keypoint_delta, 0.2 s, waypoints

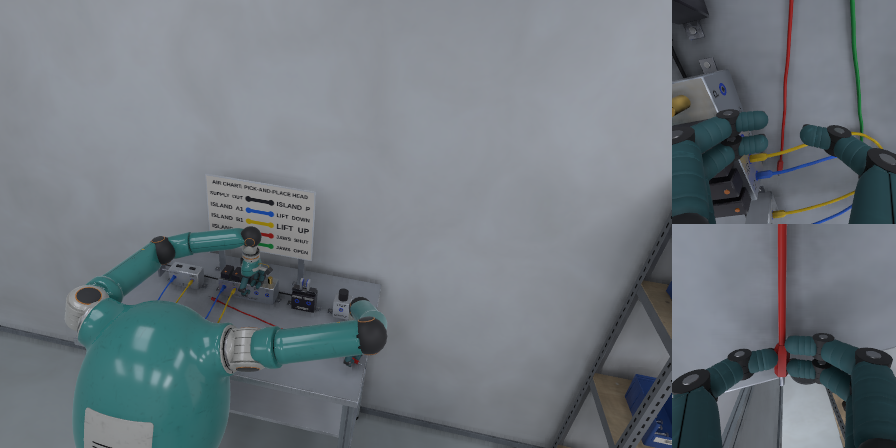R 154 1242 1154, -1 100 -1, 47 1 88, 6, tips 0 -14 129, 12 9 131, -12 10 131. L -222 1133 1361, 0 100 0, -44 0 -90, 27, tips 0 22 129, 12 -21 131, -12 -21 130. Base. Camera 1258, 4 52 85, 100 -8 0

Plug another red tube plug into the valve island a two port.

R540498480503501505498500495t500505498i500496498m500496499 L500500500502500504498500496t500500500i500500500m500500500
